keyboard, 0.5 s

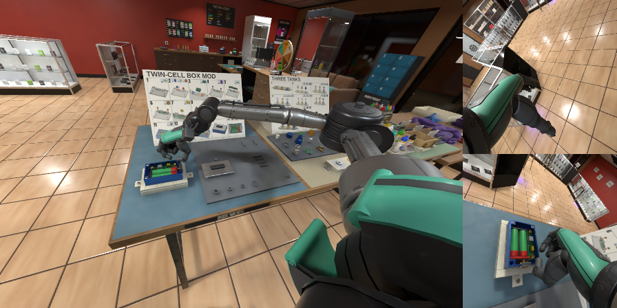R -157 341 403, -5 100 1, -98 -5 17, 5, tips 18 32 107, 18 62 108, 6 43 74, -10 40 66, -22 39 59. L -540 93 -6, 0 100 0, 95 0 -31, 96, tips 15 12 123, 21 -106 124, 4 -106 125, -13 -107 122, -28 -104 102. Base. Head -40 30. Camera 390, 6 59 80, 100 -10 0

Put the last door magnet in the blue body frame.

R> d78 f5 w45 q12 z2
